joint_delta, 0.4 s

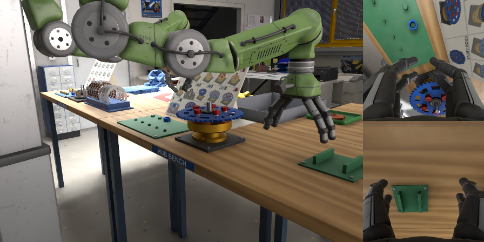R joints 28 -15 77 43 131 133 22, 458 -402 961, 0 0 -100, 16 99 0, 126, tips 19 -81 143, 18 80 143, -18 81 143, -18 -81 143. L joints -7 13 56 44 60 -148 -146, 582 135 1018, 0 0 -100, 84 -55 0, 24, tips 18 20 147, 18 -20 147, -18 -20 147, -18 20 146. Torso joints 791. Base. Camera -272 -695 1183, 70 67 -25, 69 -72 -3

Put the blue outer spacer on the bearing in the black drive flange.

Rt500499500i500501500m500500500r500500500 L581527363544391639421501t500500500i500499500m500500500r500500500
